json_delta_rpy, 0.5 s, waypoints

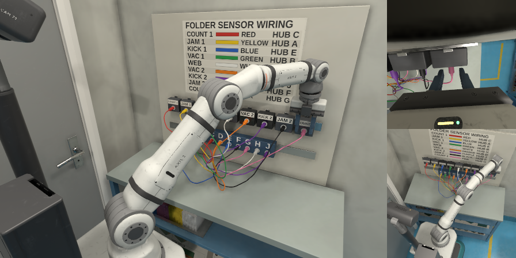R 672 -286 271, 9 1 -100, 10 -100 0, 38. Base. Camera -228 -434 671, 73 53 -43, 58 -82 -3

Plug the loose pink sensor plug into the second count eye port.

{"arm": {"position": {"x": -69.2, "y": -5.9, "z": 63.3}, "grip": 0.91}, "base": {"forward": -0.1, "left": 0.0, "turn_left": 0.0}}
